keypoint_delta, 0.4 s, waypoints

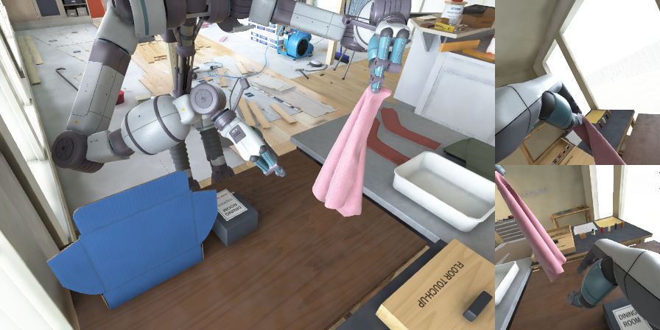R 93 499 649, 67 73 13, 19 0 -98, 30, tips 21 23 154, 22 93 155, 9 54 92. L 279 247 598, -21 78 -59, 9 61 79, 0, tips 21 -50 154, 25 -68 156, 9 -56 78. Base. Camera 736, 2 61 79, 100 -3 0

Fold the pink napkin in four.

R513497499476518500480518510i500501500m500500499 L491500500517503498522498491t501488496i502513496m500500500 B499500500
